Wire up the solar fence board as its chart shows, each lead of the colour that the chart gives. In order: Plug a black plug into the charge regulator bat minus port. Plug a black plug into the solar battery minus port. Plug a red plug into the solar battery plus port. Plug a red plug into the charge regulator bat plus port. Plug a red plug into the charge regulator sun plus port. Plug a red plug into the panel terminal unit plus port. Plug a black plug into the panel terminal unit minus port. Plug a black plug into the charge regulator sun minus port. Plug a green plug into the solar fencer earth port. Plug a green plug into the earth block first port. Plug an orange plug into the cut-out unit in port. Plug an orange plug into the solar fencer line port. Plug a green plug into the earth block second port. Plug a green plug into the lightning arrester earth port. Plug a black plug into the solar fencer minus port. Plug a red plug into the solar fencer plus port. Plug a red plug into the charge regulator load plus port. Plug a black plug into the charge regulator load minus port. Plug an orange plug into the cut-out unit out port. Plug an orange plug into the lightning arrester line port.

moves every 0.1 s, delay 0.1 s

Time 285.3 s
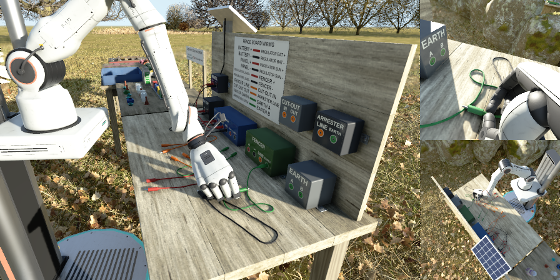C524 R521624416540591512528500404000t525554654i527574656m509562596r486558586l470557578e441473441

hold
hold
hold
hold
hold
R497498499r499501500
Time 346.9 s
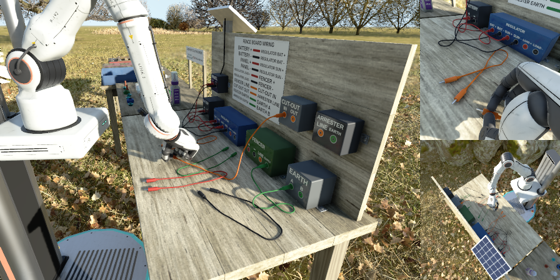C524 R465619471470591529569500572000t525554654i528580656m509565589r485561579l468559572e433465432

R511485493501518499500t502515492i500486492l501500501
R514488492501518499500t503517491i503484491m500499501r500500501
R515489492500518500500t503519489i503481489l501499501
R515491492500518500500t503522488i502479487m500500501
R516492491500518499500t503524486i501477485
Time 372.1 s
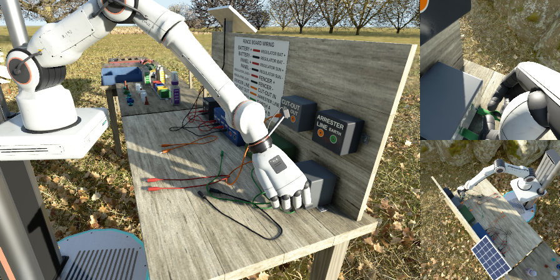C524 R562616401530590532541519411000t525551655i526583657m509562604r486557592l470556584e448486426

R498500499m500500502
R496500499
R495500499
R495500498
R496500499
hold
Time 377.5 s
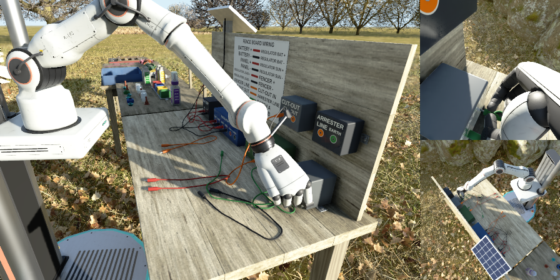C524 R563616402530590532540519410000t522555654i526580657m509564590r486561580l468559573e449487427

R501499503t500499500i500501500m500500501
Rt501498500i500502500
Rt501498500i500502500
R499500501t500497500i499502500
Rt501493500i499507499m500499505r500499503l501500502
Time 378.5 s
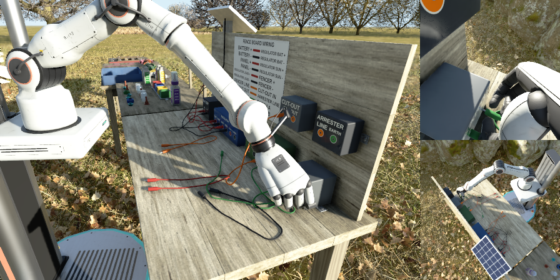C524 R564617403530590532541519411010t524545654i525590657m509562602r486559589l469557579e449488427

R492500498t500502500i500498500m500500503r500499504l501499504
R490500498t500501499i500497499m500500501r500500501
R490500498t501507497i502492497m500500498r500501498l501501498
R492501498t500498501i500499500m500500501r500500501l500500501
R495500498t501504499i501494498m500500498r500500499l500500499
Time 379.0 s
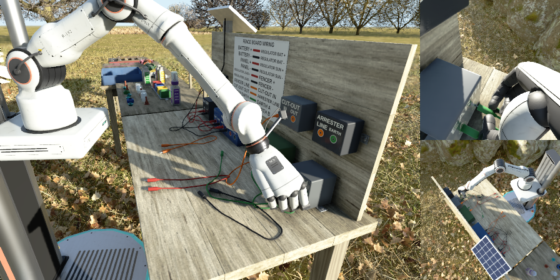C524 R560617401530590532541519411000t525553652i526583654m509561604r486558592l470556583e448486427

Rt499495502i499502502m500500502r500500502l500500502
Rr500500501
hold
hold
Rt500505500i500496500
hold
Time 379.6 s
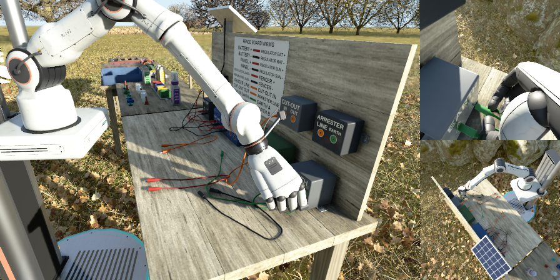C524 R559617401530590532541519411003t524548654i525585656m509561605r486557594l469556585e448485426

Ri500495500
Rt500503500i500499500
Rt501502499i501497498m500501500r500500499l501500499
Rt502511494i503488493m500500496r500500496l501500497
Rt503519489i504479488m500499495l501500496
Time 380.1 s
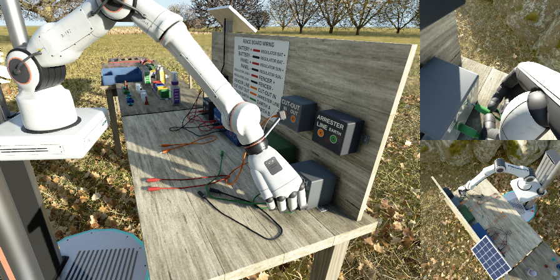C524 R559617401530590532541519411000t524553654i526582657m509561605r486557594l470556585e448485426

Rt503522487i504478486m500500495r500500496
Rt503523487i503478486m500500495r500500496l501501496
Rm500500495r500500496
Ri504477486m500500496r500501496l501501497
Rm500500496r500501496l500501497
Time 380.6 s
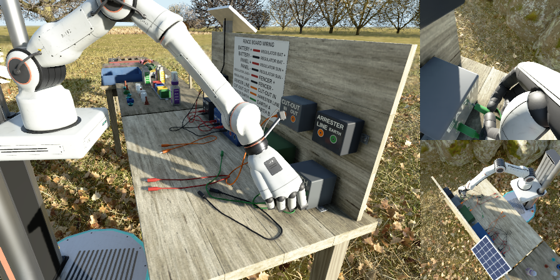C524 R559617401530590532540519410000t525555653i527580656m509561597r486557587l470557579e448485426

Rm500500496r500501496l500501497
Rt504523487m500500496r499501496l500501497
Ri505477486m500501497r499501496l500501497
hold
Rt504524487m500502498r500502498l500501498
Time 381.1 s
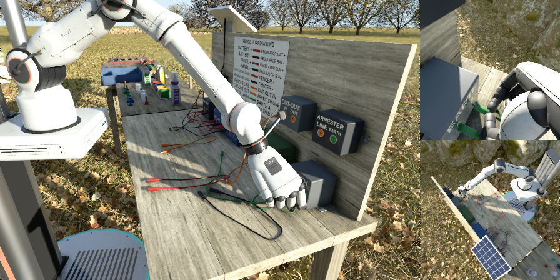C524 R559617401530590532541519411000t524555654i526579656m509562591r486558582l470558574e448485426

R500499501
hold
hold
hold
R501499502
R502499502
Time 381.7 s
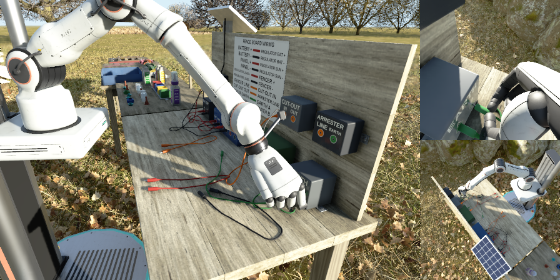C524 R559617401530590532540519410000t524555654i526579656m509564589r486560580l469560572e448485426

R503499502
R504499503
R504499504
R505498505
R506498506
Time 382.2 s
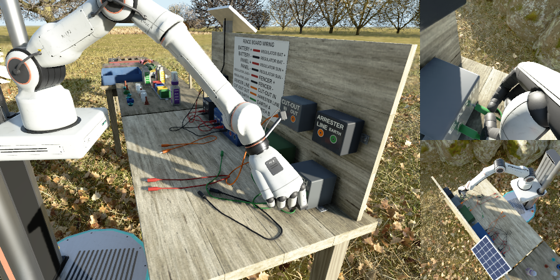C524 R559617401530590532540519410000t523555654i526579656m509564589r486560580l469560572e448486426

R507497507
R508497507
R509497508
R509497509
R510497510
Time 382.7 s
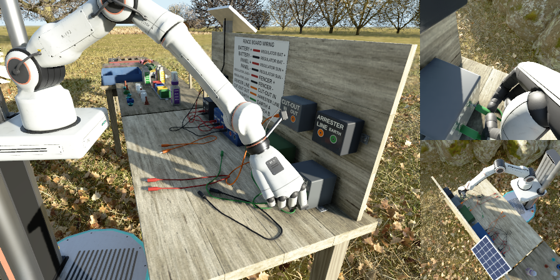C524 R560617401530590532540519410000t522556654i526579656m509564589r486560580l469560572e448486427

R511497510
R512497511
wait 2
R511496510
hold
R511495510
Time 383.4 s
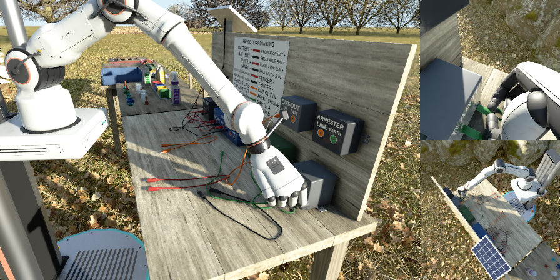C524 R560617401530590532539519410000t520556653i526580656m509564589r486560580l469560572e449487427

hold
R511495510
R511494509
hold
hold
hold
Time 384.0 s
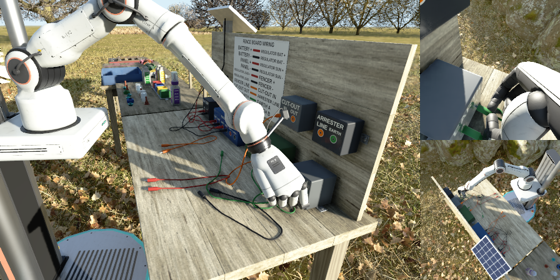C524 R561617401529590532539519410000t519556653i526580657m509564589r486560580l469560572e449487427

hold
R511495510
hold
R512495509
R512495509
hold
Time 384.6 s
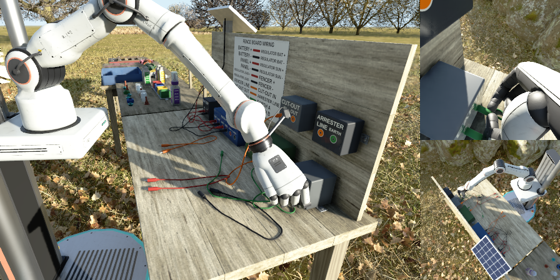C524 R562617402529590532540519410000t519556653i526580657m509564589r486560580l469560572e449487427

R509495508
hold
hold
R505497505
R500499502
R498500501
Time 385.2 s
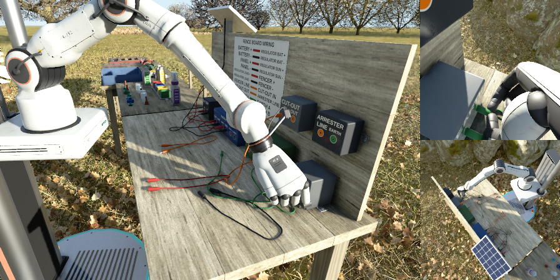C524 R562617402530590532540519410000t520556654i526580657m509564589r486560580l469560572e449487427

R496500501500499500500t508524486i506475484r499501499
hold
hold
R500499502t507523486r500501500
R501499503t506516490i504482489m500499503r500499502l501499502
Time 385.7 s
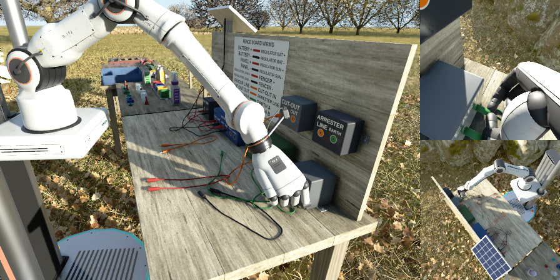C524 R561617401530590533541519411000t521556654i526580657m509564589r485561579l469560572e448486427

Rt504501497i501497496m500499508r500497509l501498504
Rt503491501i499507500m500499515r500498508l501497510
R500499502t504489501i499509500r500498511l501498506
Rt503489502i499509501l500499503
Rt501495500i500504500m499500503r500499504l500500502
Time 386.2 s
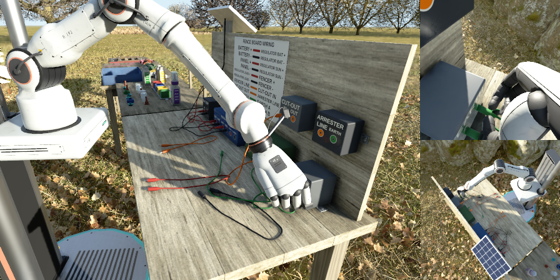C524 R562616402530590533541519411006t525547654i525587656m509562604r486557591l470556581e448486427

Rt499500500i500501500r500500502
R498498500i500499500l501500502
R495490499l501500502
R490481497499500500500
R482473495493497502500l500499502
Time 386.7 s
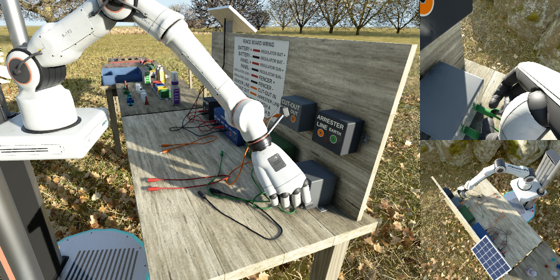C524 R561614402530590532541519411009t524545655i525589656m509562606r486557594l470556583e448485427

R474470495488494504500
R466469498485493505500
R460473500485493505500
R456475502486492504500
R454479506489492503500
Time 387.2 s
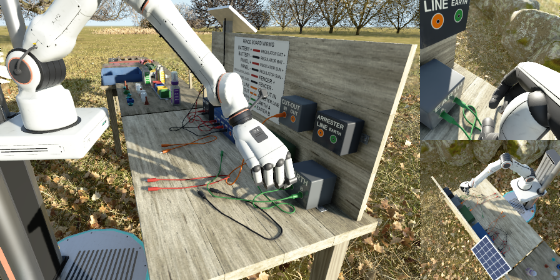C524 R544599399521597513550501413009t524545655i525589656m509562606r486557594l469555585e436469431

R453482512491492502500
R455485518493492501500
R457488524496492501500
R459491530498492500500
R463495534500491500500
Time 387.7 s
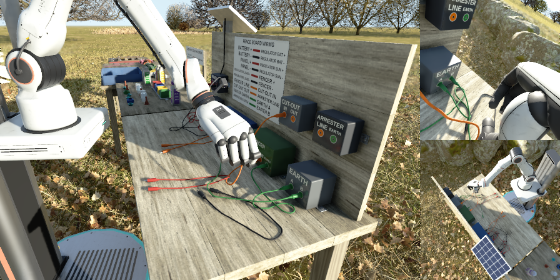C524 R520590408519598502562489422009t524545655i525589656m509562606r486557594l469555585e418453438

R467498539501489500500
R474502542503489499500
R479505544505489499500
R485509545506488500500
R490511545507488500500
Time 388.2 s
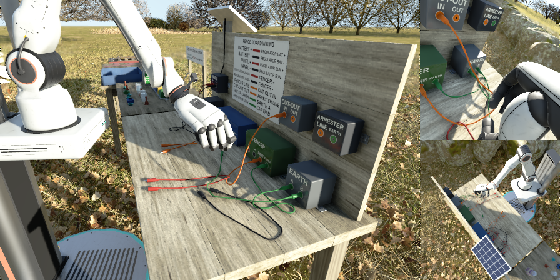C524 R506590431521597509576489436009t524545655i525589656m509562606r486557594l469555585e406447443

R495513542508488500500
R499514540508488500500
R502515536507488500500
R505516533507488499500
R507518531507488500500
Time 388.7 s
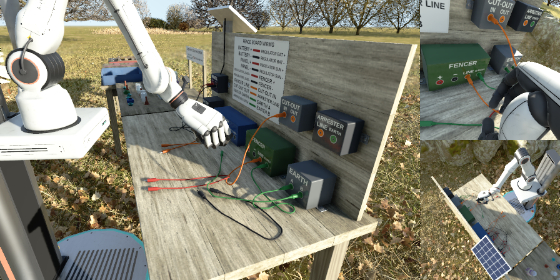C524 R506598454518595524588495453009t524545655i525589656m509562606r486557594l469555585e411449446

R509520529507488500500
R511523528507487500500
R511524525507487500500
R510520519506489500500
R507515512505492500500
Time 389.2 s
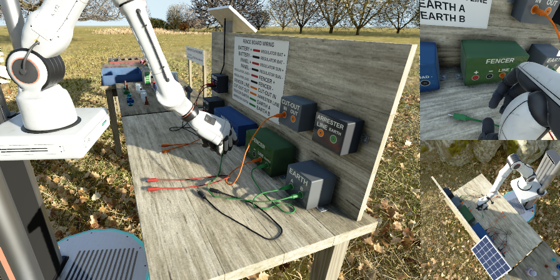C524 R511610470510592538597500475009t524545655i525589656m509562606r486557594l469555585e426458447

R503507505503496500500
R501502501
hold
hold
hold
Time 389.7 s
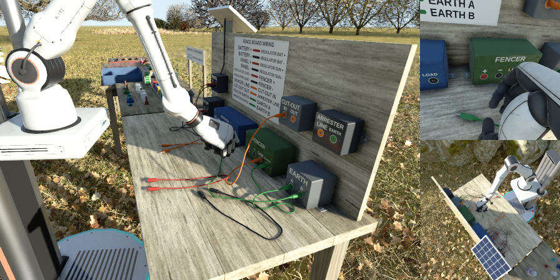C524 R513613472508591541598501480009t524545655i525589656m509562606r486557594l469555585e431462446

hold
R500499499
hold
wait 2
R501504511500498499500
R503509522
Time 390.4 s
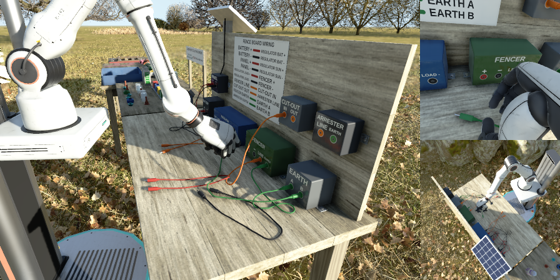C524 R513613472508591541598500480009t524545655i525589656m509562606r486557594l469555585e431462446

R504516526500498500500
R503519525500497500500
R502518515
R500514505
R499509500
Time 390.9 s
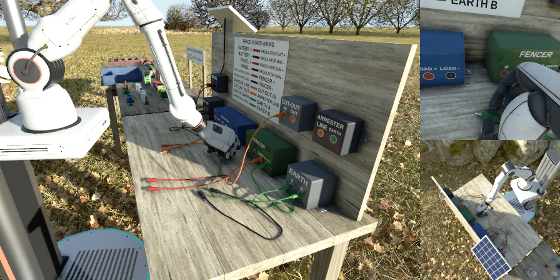C524 R515622484506591541599500485009t524545655i525589656m509562606r486557594l469555585e438470453

R499506499
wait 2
Rt500501500i500499500m500500499r500500499l501500499
Rt500504499i500496499m500500496r500501496l501501497
Rt500506498i500494498m500499495r500500496l501501496
Rm500500495r500500496l501501496
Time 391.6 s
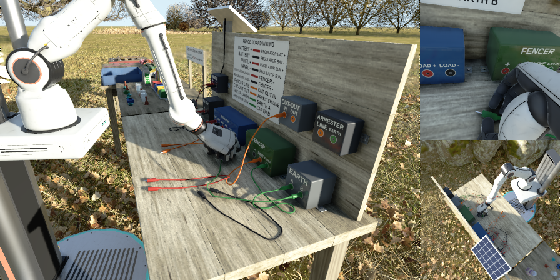C524 R515624484506591541599500485007t525546654i525587656m509562604r486557593l470555583e440472453

Rt500504499m500500495r500500496l501501496
Ri500498500m500500496r500500496
Rt500502500i500498500m500500496r500501496l500501497
Rt500503500i501497500m500500496r500501496l500501497
Rt500504499i501496499m500500496r500501496l500501497
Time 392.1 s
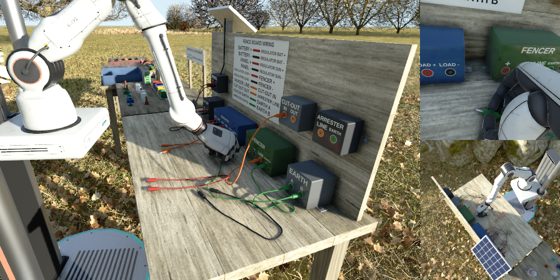C524 R515624484507591541599500485000t525552652i526582654m509561596r486557586l470557578e440472453

Rt500504499m500500496r500501496l500501497
Rt500506499i501495499m500501497l500501497
Rm500501497r499501497
Rt500506499i500495499m500502498r499502498
Rt500507498i500494498
